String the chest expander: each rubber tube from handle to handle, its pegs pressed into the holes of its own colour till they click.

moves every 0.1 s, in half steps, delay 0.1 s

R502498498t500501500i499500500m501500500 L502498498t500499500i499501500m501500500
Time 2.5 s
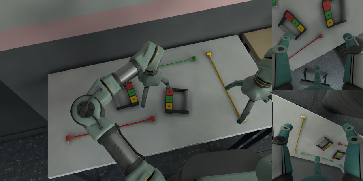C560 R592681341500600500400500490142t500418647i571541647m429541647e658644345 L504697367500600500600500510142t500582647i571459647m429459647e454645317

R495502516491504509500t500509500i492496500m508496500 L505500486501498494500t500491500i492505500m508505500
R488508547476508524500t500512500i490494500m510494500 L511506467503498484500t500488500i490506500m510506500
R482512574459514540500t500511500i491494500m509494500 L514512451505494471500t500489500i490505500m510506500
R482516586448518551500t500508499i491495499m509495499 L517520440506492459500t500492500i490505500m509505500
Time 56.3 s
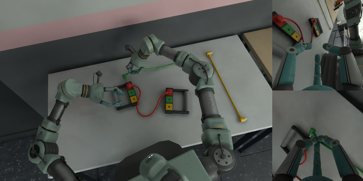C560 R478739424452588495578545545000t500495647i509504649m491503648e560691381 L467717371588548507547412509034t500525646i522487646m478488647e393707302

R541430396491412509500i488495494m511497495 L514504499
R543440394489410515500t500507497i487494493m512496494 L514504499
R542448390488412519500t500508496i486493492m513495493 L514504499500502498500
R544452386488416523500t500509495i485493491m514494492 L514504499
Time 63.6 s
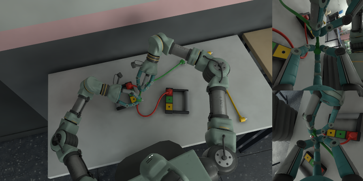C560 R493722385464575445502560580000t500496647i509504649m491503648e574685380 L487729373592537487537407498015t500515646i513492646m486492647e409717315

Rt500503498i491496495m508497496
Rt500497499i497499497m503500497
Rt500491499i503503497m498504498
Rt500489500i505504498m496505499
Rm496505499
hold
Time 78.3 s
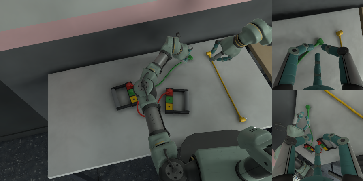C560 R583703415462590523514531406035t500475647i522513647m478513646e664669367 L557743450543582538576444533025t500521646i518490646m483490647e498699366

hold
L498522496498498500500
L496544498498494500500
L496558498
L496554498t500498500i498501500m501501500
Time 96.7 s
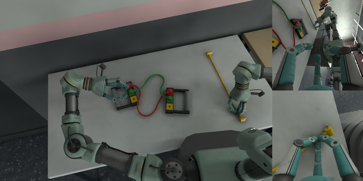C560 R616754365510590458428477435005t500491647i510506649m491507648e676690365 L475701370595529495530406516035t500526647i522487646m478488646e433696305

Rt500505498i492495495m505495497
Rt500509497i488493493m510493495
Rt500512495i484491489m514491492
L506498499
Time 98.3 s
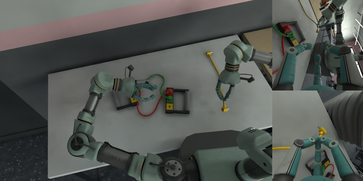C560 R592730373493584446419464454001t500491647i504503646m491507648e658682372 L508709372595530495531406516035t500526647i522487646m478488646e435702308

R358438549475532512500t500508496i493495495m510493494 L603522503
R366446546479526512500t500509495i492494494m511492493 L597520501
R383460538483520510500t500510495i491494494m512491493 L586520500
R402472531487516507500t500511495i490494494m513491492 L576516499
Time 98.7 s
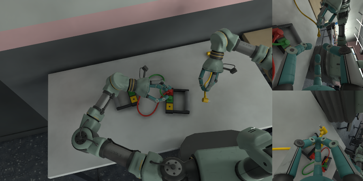C560 R569720381478575437415453474000t500492647i503503646m491507648e639682376 L524713374595531495531406516035t500526647i522487646m478488646e437704313

R435484520 L554510499
Rt500508496i494495496m510493494 L532504497
Rt500505497i496497497m507494496
hold
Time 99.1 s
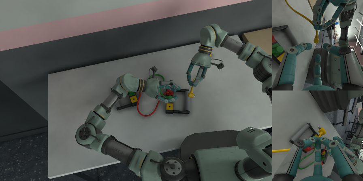C560 R556716386472570434415450483000t500492647i503503646m491507648e625682377 L533715374595530495531406516035t500526647i522487646m478488646e440706318

Rt500506497
R502498496
hold
hold
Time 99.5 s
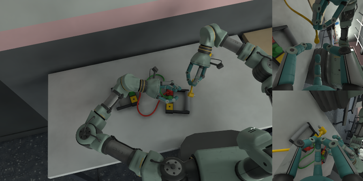C560 R556716386471570435415449483000t500491647i502502646m491507648e625682377 L534715374595530495531406516035t500526647i522487646m478488646e440706318

L502498498
R503498494i497497498 L500498500
hold
hold
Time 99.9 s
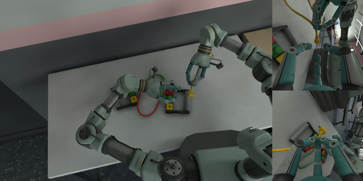C560 R555716386471570435415449483000t500491648i503503646m491507648e625682377 L534715374595530495531406516035t500526647i522487646m478488646e440706318

L502498498
hold
hold
hold
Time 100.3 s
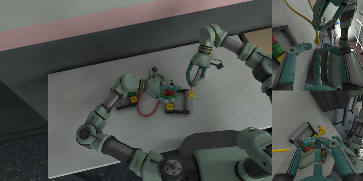C560 R556716386471570435415449483000t500491648i503503646m491507648e625682377 L533716374595530495531406516035t500526647i522487646m478488646e440706318

hold
hold
hold
hold
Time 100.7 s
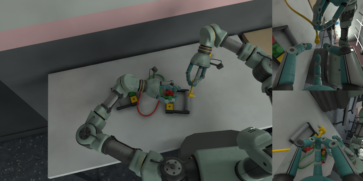C560 R556716386471570435415449483000t500491648i503503646m491507648e625682377 L533716374595530495531406516035t500526647i522487646m478488646e440706318

hold
hold
hold
L532508497498504504500
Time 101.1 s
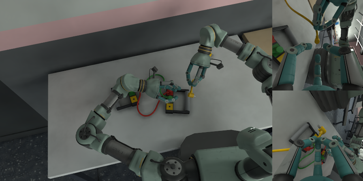C560 R556716386471570435415449483000t500491648i503503646m491507648e625682377 L533716374595530495531406516035t500526647i522487646m478488646e440706318

L560518497498510504500
L582526495499512506500
L584526495
L572522494500506502500
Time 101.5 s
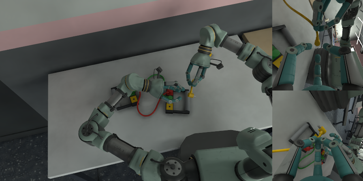C560 R556716385471570435415449483000t500491648i503503646m491507648e625682377 L540718374594532491533407515035t500526647i522487646m478488646e442708323

L556516493
L537510493
hold
hold
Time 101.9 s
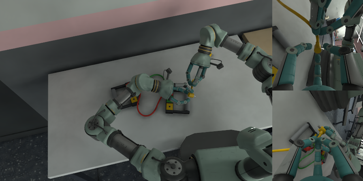C560 R556716386471570435415449483000t500491648i503503646m491507648e625682377 L549721373594533489534407514035t500526647i522487646m478488646e446710328

Lt500495500i497502500m503502500
Lt500488500i490506500m510505500
Lt500488500m510505500
Lt500498500i497502500m503501500
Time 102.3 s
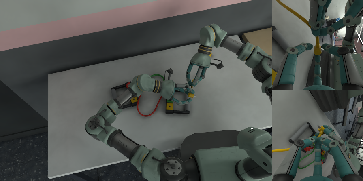C560 R556716386471570435415449483000t500491648i503503646m491507648e625682377 L550722373594533489534407514027t500521647i519489647m481489647e447710328

Lt500490494i487508492m513508492
Lt500477485i472517478m528516478
Lt500467476i461522463m538522464
hold
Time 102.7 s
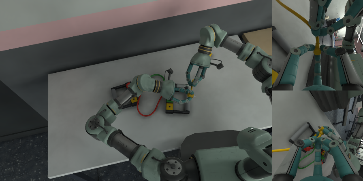C560 R556716386471570435415449483000t500491648i503503646m491507648e625682377 L550722373594533489534407514016t500515646i514492646m486492645e447710328

Lt500469478m537521467
Li463522465
hold
hold
Rt500505497i498497498m506495496
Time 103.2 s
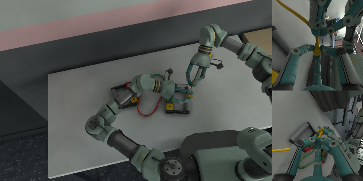C560 R556716386471570435415449483000t500491648i503503646m491507648e625682377 L550722373594533489534407514014t500514645i514491645m487492645e447710328

Rt500500498i503501499m502497497
Rt500495499i509504501m497500499
Rt500494499i510505501m496501499
Rt500494500m496502500
Rt500497500
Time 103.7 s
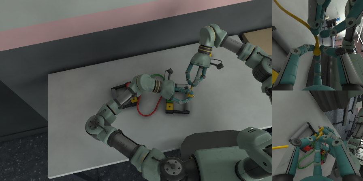C560 R556716386471570435415449483011t500486646i511506646m488507647e625682377 L550722373594533489534407514014t500514645i514491645m487492645e447710328

hold
hold
R506488501t500496500i505503500m496502500 L480496500507502507500
R515472511 L442496503516504521500e480460484
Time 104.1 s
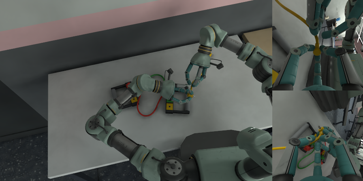C560 R556716386471570435415449483015t500484646i513508646m486508647e625682377 L550722373594533489534407514014t500514645i514491645m487492645e447710328

R527448512t500496500i504502500 L400498507529510538500
R540428500 L370500509539516555500
R547420482 L360504510546524568500
R551424461 L362506510549530576500
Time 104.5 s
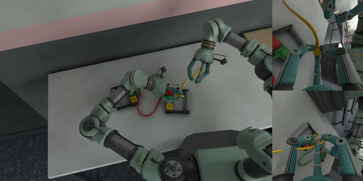C560 R559709387471570435415449483024t500480646i518510646m483510647e626677376 L535723374585552491552415498014t500514645i514491645m487492645e443703325

R542442456 L368510510547536578500
R529464467 L372512509543540580500
L372516509539542581500t500470479i462523464
L370520509533546581500
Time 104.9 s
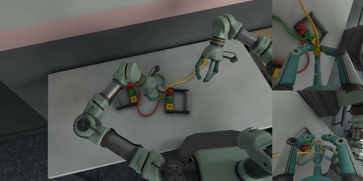C560 R565700382471570435416449483025t500479646i518510646m483510647e634673375 L514726376556583495578446468014t500514645i514491645m487492645e441691322

L370526509527546580500
L372532509521544574500
R504498496 L388538508516538563500
L410542506510530549500
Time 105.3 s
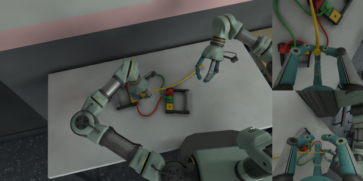C560 R565700382471570435415449483025t500479646i518510646m483510647e635672375 L492731378518598499581485444014t500514645i514492645m487492645e441682322

L440536503505520534500
L466524501
hold
hold
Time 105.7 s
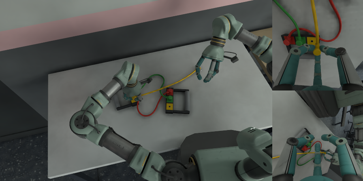C560 R565700382471570435415449483025t500479646i518510646m483510647e635672375 L482737379500600502576501435014t500514645i514492645m487492645e441680321

hold
hold
L501510516
L499522532500498500500
L499532536498498500500
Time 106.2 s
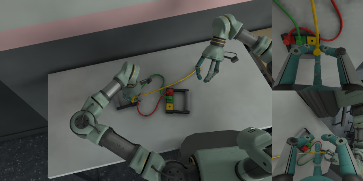C560 R565700382471570435415449483025t500479646i518510646m483510647e635672375 L481737379499600502576502435014t500514645i514492645m487492645e441681321

L500534528
L501528514
L500520504
L502512500
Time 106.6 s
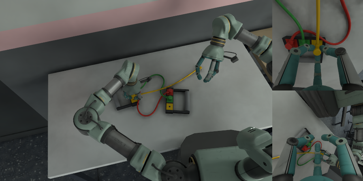C560 R565700382471570435415449483025t500479646i518510646m483510647e635672375 L481743384499600500576501435014t500514645i514492645m487492645e443683325

L502512498
L502512498
L502514498
L502520498
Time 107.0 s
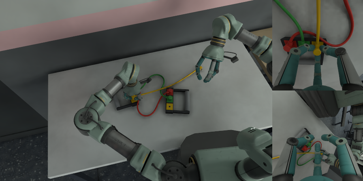C560 R565700382471570435416449483025t500479646i518510646m483510647e635672375 L481745384499600501576501435014t500514645i514492645m487492645e443684325

L502528498
L502534498
L502536498
Lt500470478i463522465m536521466
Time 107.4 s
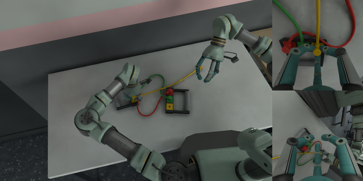C560 R565700381471570435416449483025t500479646i518510646m483510647e635672375 L481747385499600501576501435014t500514645i514492645m487492644e443685325

L500532498
hold
hold
R513502511509492511500t500496500i504502500m496502500 L502510498500500500500t500476486i470518477m530517478
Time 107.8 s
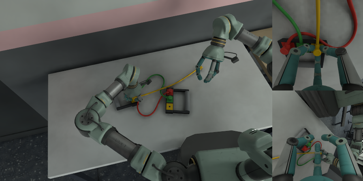C560 R565700381471570435416449483025t500479646i518510646m483510647e635673375 L481748384499600502576502435014t500514644i514492644m487492644e443686325

R526504522520484522500t500495500m495503500 L502500498t500491496i488507494m512507494
R535506529529478532500i504502500 L502498498t500501500i500500501m500500501
R539504527533474533500 L504498498t500502500i501499500m499499500
R536504523535472535500 Lt500502500i502499500m498499500
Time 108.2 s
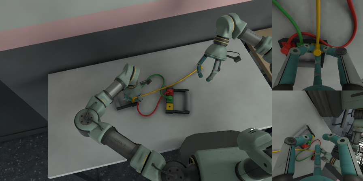C560 R569701385468573439423443472034t500475646i521512646m478512647e638673375 L481748385499600502576502435018t500516645i515491645m485492645e443686325

R534504519537470533500 L504498498t500502499i502499499m499499499
R532504519539470533500 L502492498
R530502517539468531500 L506482499t500503501i502499501m498498501
R530502517539468531500 L518456504502498500500t500495499i492505497m508504497
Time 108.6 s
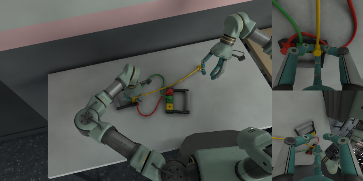C560 R573702389464578449440438449035t500474646i522513646m478513647e646673374 L481748385499600502576502435022t500518644i517490645m483490645e443686325

R530502517539468529500 L539432515504492500500t500483493i478513487m522512488
R528504518539468529500 L573420530506478495500t500472483i466520473m535520473
R528502518540468527500 L606418543507462491500t500477486i470517476m531517476
R527504516540468525500 L629432551509448487500t500513507i513492508m488493507
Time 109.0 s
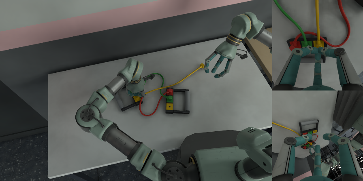C560 R577703392459581459460443428035t500474646i522513646m478513647e652674372 L487739387500600504580502440000t500507640i505498639m494498639e445682327

R527504516542468522500 L642446558511436483500i513492508
R525504516542466522500 L646460559510428479500
R525502516542466520500 L648468559510420475500
R525502516544466518500 L648476559508418473500t500502500m498498501
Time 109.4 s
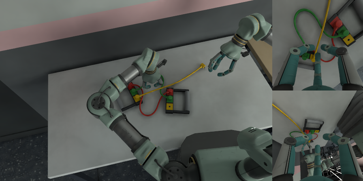C560 R581704396455584470481458411035t500474646i522513646m478513647e659675371 L509731397507599510595497470022t500519647i516491646m483491646e454680339

R525502516544466516500 L646480559507416471500
R525504516544466516500 L646488559505416467500
R528504518543464514500 L648492559503416466500
R528504520545464512500 L648498561501418464500
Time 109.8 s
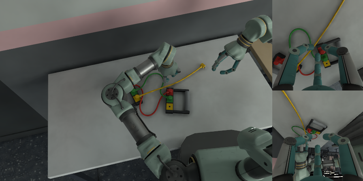C560 R585705399452585481501479402035t500474646i522513646m478513647e665676369 L532728407515597518598482513024t500521647i517490647m483490647e467683351

R528504520545466512500 L650502561499422464500
R530504519545466510500 L648508559499428466500
R532504521545466508500 L642514558499436470500
R534506525545466506500 L627526551498448474500
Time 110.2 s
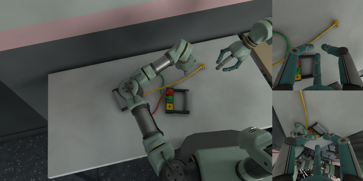C560 R589706403449586492520503402035t500474646i522513646m478513647e670678366 L555729417524594526580466550024t500521647i517490647m483490647e483689361

R537506527543468504500 L604536543498460478500
R528504520532476503500 L569530526499474486500
R515502513 L535518513
hold
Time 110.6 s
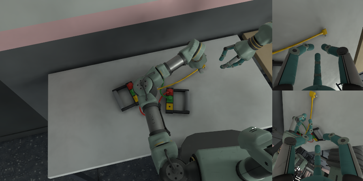C560 R595707407447585502535524409035t500474646i522513646m478513647e676680363 L571734424528591530563459566024t500521647i517490647m483490647e498695366

R498498498
hold
hold
hold
hold
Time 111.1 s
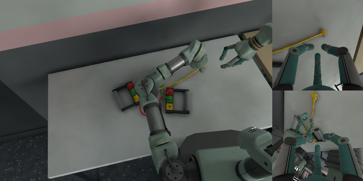C560 R595707408447585503536526410035t500474646i522513646m478513647e677680363 L571734424528591530562459567024t500521647i517490647m483490647e499696366

R496496498 L498498496
L496498496
R494496499
hold
hold
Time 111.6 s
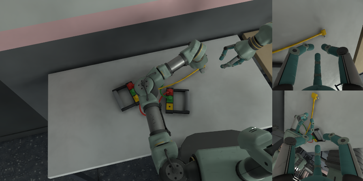C560 R594707408447585503536526410035t500474646i522513646m478513647e676680363 L571734424528591530562459567024t500521647i517490647m483490647e499696366

hold
L499524514500508500500
L501552530500518498500
L502580542500528498500
L504590544500532498500
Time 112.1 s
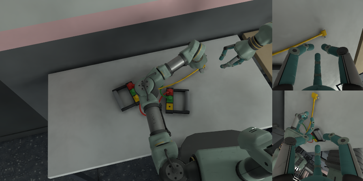C560 R594707408447585503536526410035t500474646i522513646m478513647e676680363 L571737426529591529564459565024t500521647i517490647m483490647e500698366

L503584534502524498500
L502570522502514500500t500499500i499500500m501501500
L501548510t500496498i495503498m505503498
L498530504t500496500i497502500m503502500
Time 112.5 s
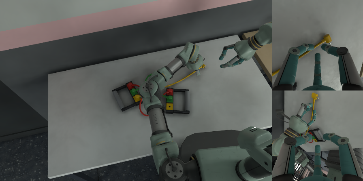C560 R594707408447585503536526410035t500474646i522513646m478513647e676680363 L572751432534591525572458555024t500521647i517490647m483490647e504705366

L498514500t500496500i496502500m504502500
Lt500497501i498502501
Lt500496501i497502501m503501501
Lt500495500i497502501m503501501
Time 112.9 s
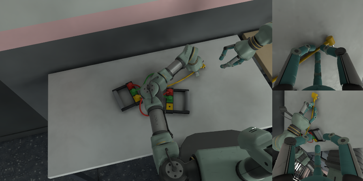C560 R594707408447585503536526410035t500474646i522513646m478513647e676680363 L572754433534591525573458554014t500516646i513493646m487493646e505707366

Lt500495500i496501501m503501501
Lt500494499i496502500m504502500
Lt500494500i495502500m504502500
Lt500494500i494502500m505502500
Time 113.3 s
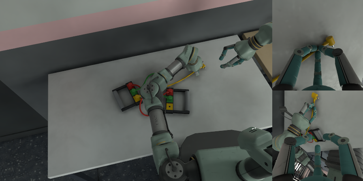C560 R594707408447585503536526410035t500474646i522513646m478513647e676680363 L572754433534591525573458554005t500511647i510496647m490495647e505707366

Lt500494499i494502499m506502499
Lt500495499i496501499m503501499
Lt500493497i491504496m508504496
Lt500490495i487506493m513506493
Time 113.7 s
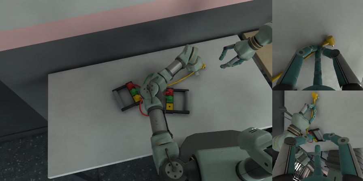C560 R594707408447585503536526410035t500474646i522513646m478513647e676680363 L572754433534591525573458554002t500507648i509496648m490496648e505707366

Lt500488493i484508490m516508491
hold
R496502498 L500498496
R494506501498500500500 L500492496
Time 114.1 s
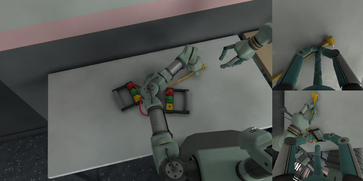C560 R594707408447585503536526410035t500474646i522513646m478513647e676680363 L572754433534591525573458554001t500507648i508497648m491496648e505707366

R492510501 L497472494500502500500
R490512501496498500500 L497448490500508498500
R490512501496498500500 L492418479500526496500t500489494i485507491
R488514499496496500500 L489398465501548494500
